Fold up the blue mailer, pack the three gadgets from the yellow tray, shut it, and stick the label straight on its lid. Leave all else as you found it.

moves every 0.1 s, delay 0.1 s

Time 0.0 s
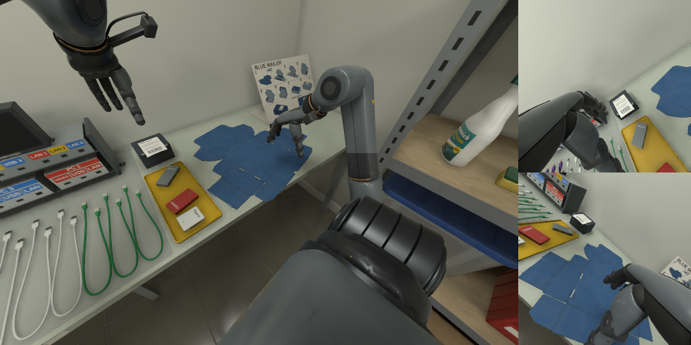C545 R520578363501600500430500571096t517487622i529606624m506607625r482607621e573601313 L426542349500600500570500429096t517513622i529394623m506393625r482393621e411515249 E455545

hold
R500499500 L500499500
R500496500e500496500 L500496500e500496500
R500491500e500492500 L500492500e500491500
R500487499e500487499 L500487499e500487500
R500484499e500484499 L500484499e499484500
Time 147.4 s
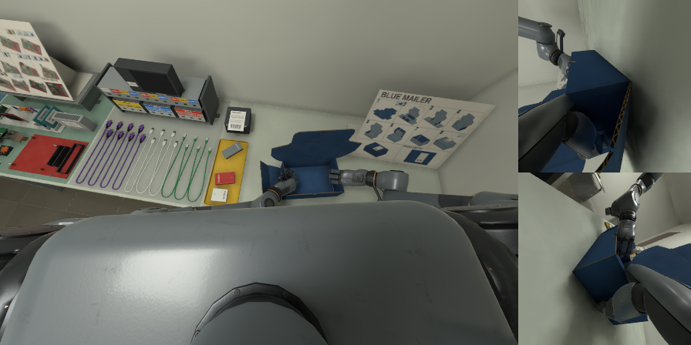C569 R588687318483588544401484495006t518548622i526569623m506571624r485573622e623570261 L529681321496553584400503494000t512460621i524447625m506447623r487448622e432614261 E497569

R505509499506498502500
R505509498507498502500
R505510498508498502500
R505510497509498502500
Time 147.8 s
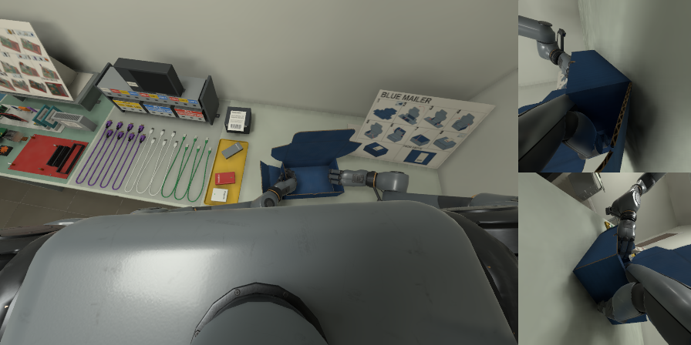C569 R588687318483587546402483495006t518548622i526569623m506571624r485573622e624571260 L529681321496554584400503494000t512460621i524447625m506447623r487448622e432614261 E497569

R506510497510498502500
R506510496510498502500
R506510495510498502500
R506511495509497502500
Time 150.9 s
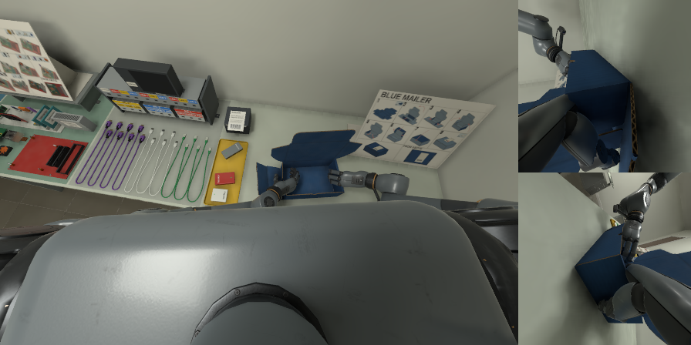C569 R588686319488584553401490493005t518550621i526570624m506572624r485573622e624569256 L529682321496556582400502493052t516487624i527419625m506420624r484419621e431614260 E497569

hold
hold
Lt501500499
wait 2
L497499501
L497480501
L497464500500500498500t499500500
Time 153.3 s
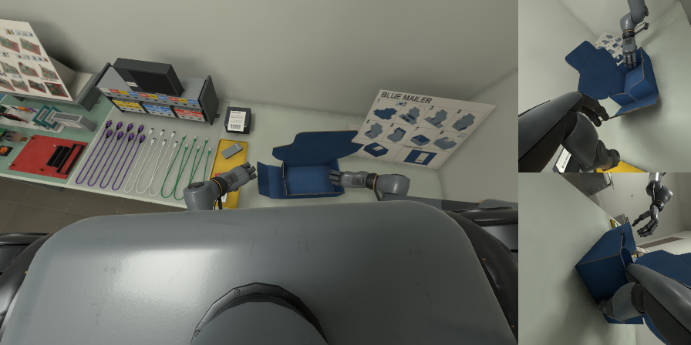C569 R589685318487583554401490493005t517549621i526570624m506572624r485573622e624569255 L485658306510595530420525446052t517487623i527419625m506419624r484419621e390592233 E497569

L509548502503505495500
L516532502503507495500
L524508504503510494500
L528490506503512494500
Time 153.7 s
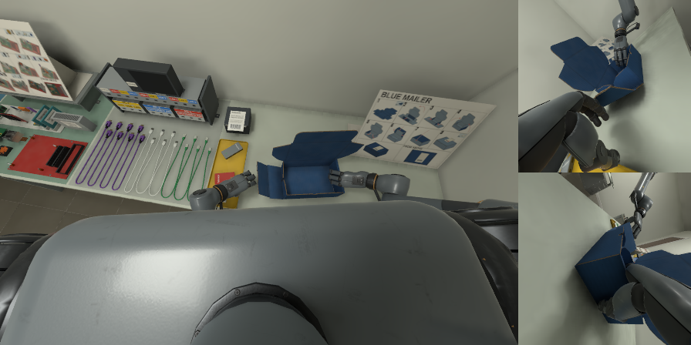C569 R589685318487583554401490493005t518549621i526570624m506572624r485573622e624569255 L487677306520593531419533452052t517487623i527419625m506419624r484419621e400601228 E497569

L529484506502512495500
L529483506501513497500
L529485507501513498500
L530488507501513498500
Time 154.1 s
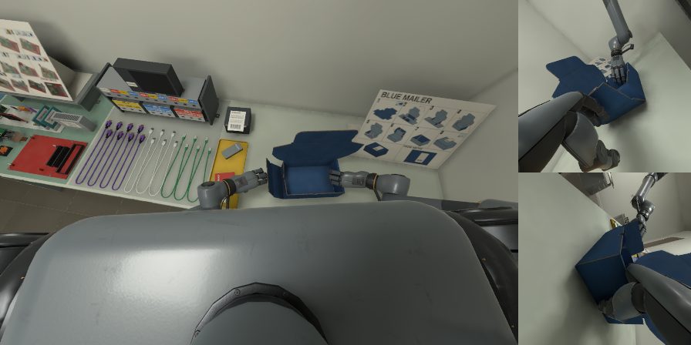C569 R589685318487583554401490493005t518549621i526570624m506572624r485573622e624569255 L500671308532590530414541469052t517487623i527419625m506419624r484419621e399601242 E497569

R501507497 L532491506500512499500
L533494506500510500500
L533497506500507500500
L533500504500506498500
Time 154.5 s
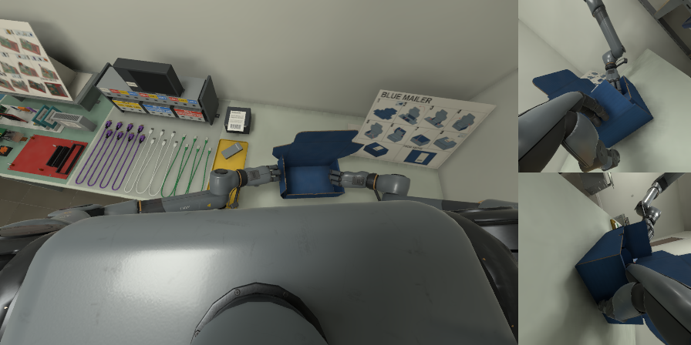C569 R589685318487583554401490493005t518549622i526570624m506572624r485573622e624569255 L513667311538589525411542485052t517487623i527419625m506419624r484419621e401600261 E497569

L532503503500505498500
L528508503500504497500
R500507498 L522514502500504496500i501493501
R500508498 L514514502500503496500i501493501
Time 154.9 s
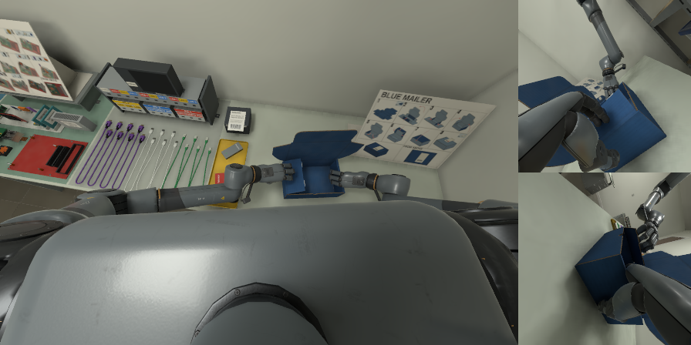C569 R589686318488583554401490493005t518549622i526570624m506571624r485572622e624569255 L526668312543588522411545492050t517487623i526423624m506419624r484419621e410603269 E497569

R500508498505498500500 L506508501
hold
R500507498
Li500501500
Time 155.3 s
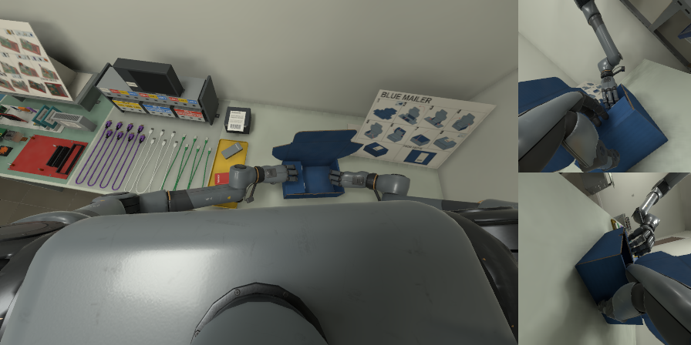C569 R589686318488583554401490493005t518549622i526570624m506571624r485572622e624569255 L529671313547586520413549494053t516488623i527416625m506419624r484419621e414606268 E497569

L502502502t500497501m500503500r500503500
L504507504500501502500t500495500i500504499m500505500r500505500
L505511505500501503500t500495500i500504500
L503515505499501504500t500496500i500499500m500499500r500505500
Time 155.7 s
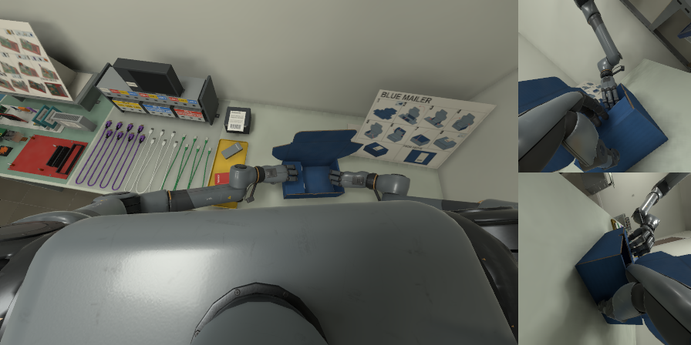C569 R589686318488583554401490493005t518549622i526570624m506571624r485572622e624569255 L530672313546586520413548495050t517485624i527417625m506421624r485421621e415606269 E497569

L501517502498501505500t500496500r500505500
L501517501497501507500r500505500
L501516500497501509500t500497500r500501500
L501516501496501511500t500497500
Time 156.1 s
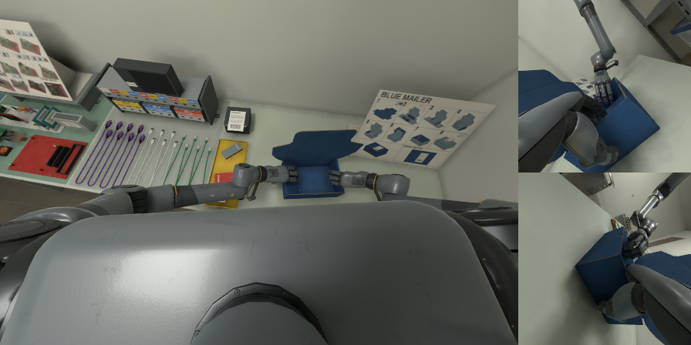C569 R589686318488583554401490493005t518549622i526570624m506571624r485572622e624569255 L530678314541590517409542495046t517481623i527417625m506420624r485425621e419605274 E497569

L501515501494501513500t500497500
L500512502494501514500t500497500r500501500
L499510502494501514500t500497500
L499507501495501513500t500497500
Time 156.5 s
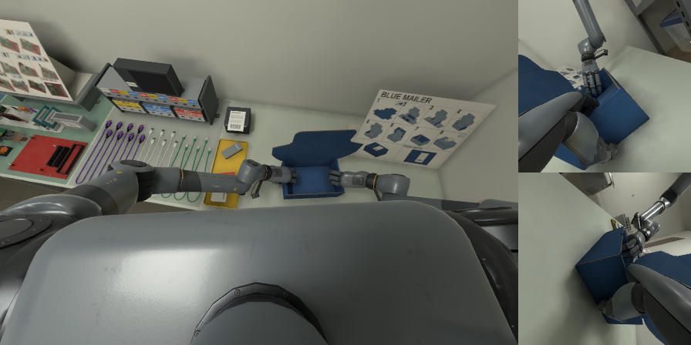C569 R589686318488583554401490493005t518549622i526570624m506571624r485572622e624569255 L530684314525596511403525495043t517478623i527416625m506420624r485424621e423597288 E497569

R501507498 L498507501496500512500
L498506500498500510500t500500501
L498506500499500508500t500501501
L497505500499500505500t500501501
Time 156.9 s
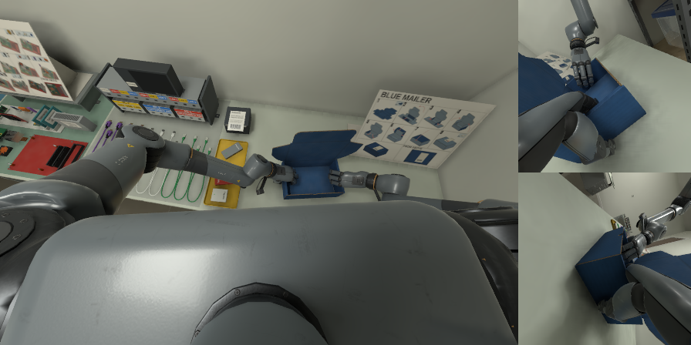C569 R589686318488583554401490493005t518549622i526570624m506571624r485572622e624569255 L528686314508600506400508495036t517470622i527416625m506420624r485423622e432586302 E497569

L496505500t500500501r500501499
R501508498 L495505500i500501500
L495505499t500499500i500501500r500501499
R501507498 Lt500498500i500501500m500501500r500501500
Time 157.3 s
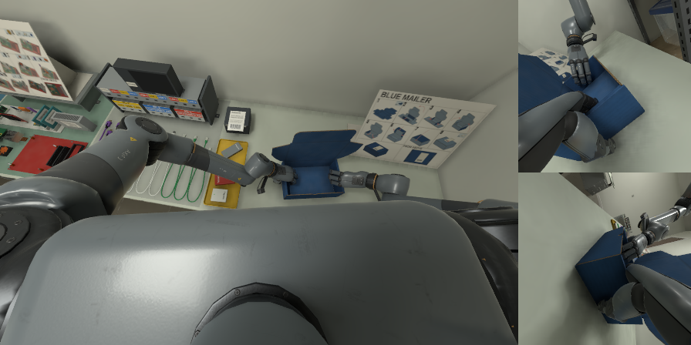C569 R589686318488583554401490493005t518549622i526570624m506571624r485572622e624569256 L527686314504600505400504495037t517469623i527414625m506418624r485421621e434583304 E497569

Li500501500m500501500r500501500
Li500501500m500501500r500501500
L498505500m500501500r500501500
Lt500499500m500501500r500501500
Lm500501500r500501500
Lm500501500r500501500
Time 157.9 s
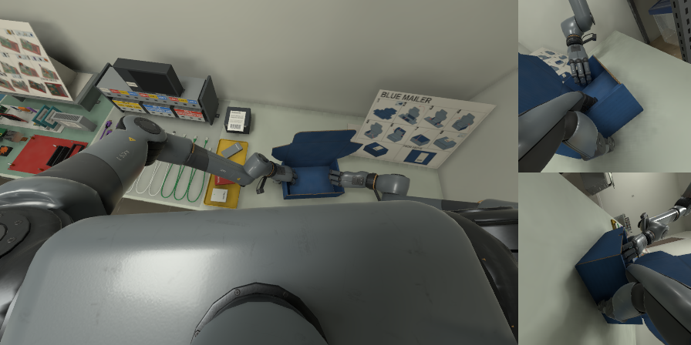C569 R589686318488583554401490493005t518549622i526570624m506571624r485572622e624569256 L527686314504600505400504495037t517467623i527412624m506416624r484417621e433583304 E497569

Lm500501500r500501500
Lm500501500r500501500
Li500502500m500500501r500501500
Lt500501499i500504500m500501500
Lt501492497i499509500m500504500r500502500
Lt502482493i499515500m500507499r500503500
Lt503475490i498520499m500510499r500505500
hold
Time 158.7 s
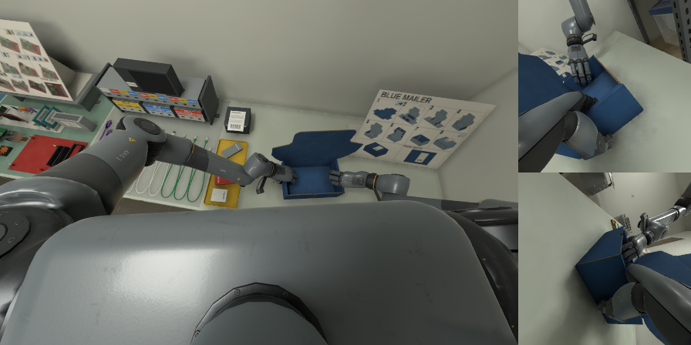C569 R589686318488583554401490493005t518549622i526570624m506571624r485572622e624569256 L527686314504600505400505495028t517460621i527414624m506417624r484418621e433583304 E497569

Lm500509499r500505500
Li499516498m500510498r500505499
R501508498 Lt503481491
Lr500505499
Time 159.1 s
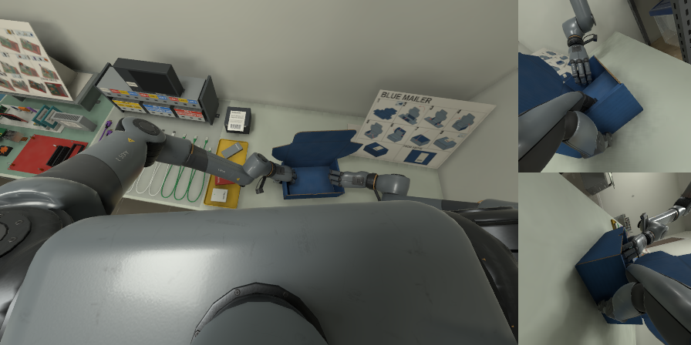C569 R589686318488583554401490493005t518549622i526570624m506571624r485572622e624569256 L527686314505600505400505495024t517459621i527418624m506418624r484419621e432584304 E497569

Lt503480491
hold
L499503500t503479490i499516499m500509499r500505500
L498502500
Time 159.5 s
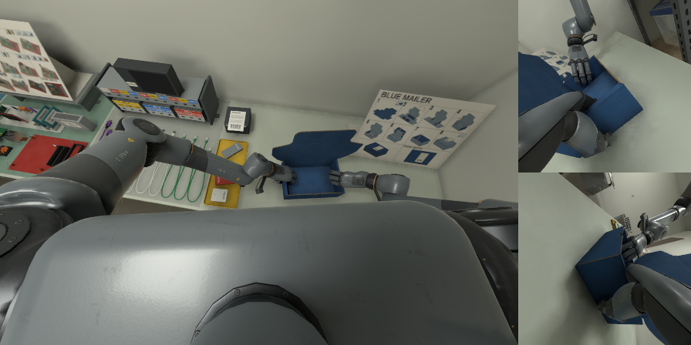C569 R589686318488583554401490493005t518549622i526570624m506571624r485572622e624569256 L527686314505600505400505495022t517457620i527419624m506420624r484420621e433583304 E497569

L499501500t503479490i499516498m500510498r500505500
hold
Lt503479490i499515498m500510498r500506499
hold
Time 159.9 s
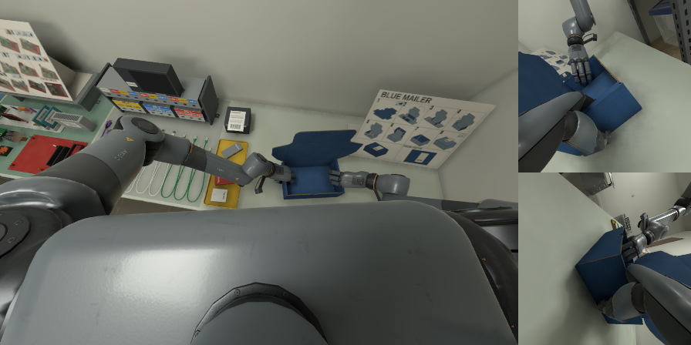C569 R589686318488583554401490493005t518549622i526570624m506571624r485572622e624569255 L526686314504600505400505494015t517454620i526423624m506423624r485423621e432583304 E497569

hold
Lt503479489i499514497m500509498r500505500
hold
L501501499
